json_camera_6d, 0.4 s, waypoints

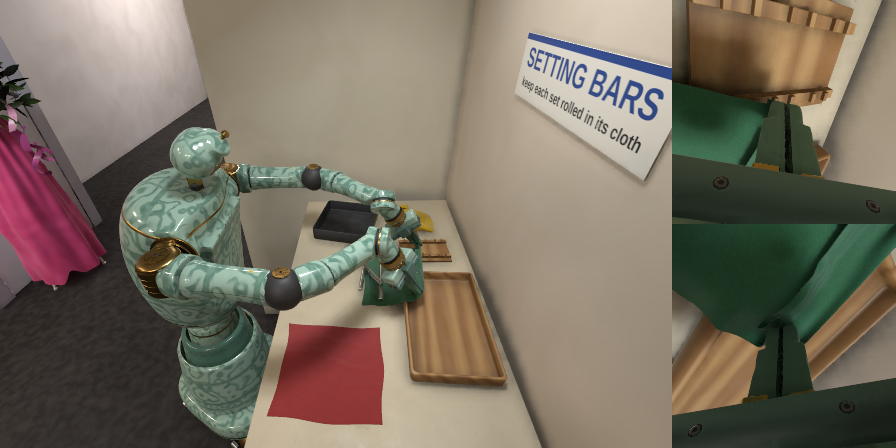R 237 188 968, 60 68 43, 57 -73 37, 2. L 282 66 1144, 63 65 42, 77 -48 -42, 2. Base. Camera 786, -5 -82 -57
{"right": {"position": [0.237, 0.188, 0.968], "rotation": [-0.565, -0.018, 0.825, 0.567, -0.735, 0.373], "gripper": 0.002}, "left": {"position": [0.282, 0.066, 1.144], "rotation": [0.066, -0.587, 0.807, 0.770, -0.484, -0.415], "gripper": 0.002}, "base": [0.000, 0.000, 0.000]}

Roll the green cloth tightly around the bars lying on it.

{"right": {"position": [0.255, 0.194, 0.969], "rotation": [-0.526, 0.018, 0.850, 0.543, -0.762, 0.352], "gripper": 0.003}, "left": {"position": [0.286, 0.069, 1.148], "rotation": [0.055, -0.592, 0.804, 0.750, -0.507, -0.424], "gripper": 0.003}, "base": [0.000, 0.000, 0.000]}
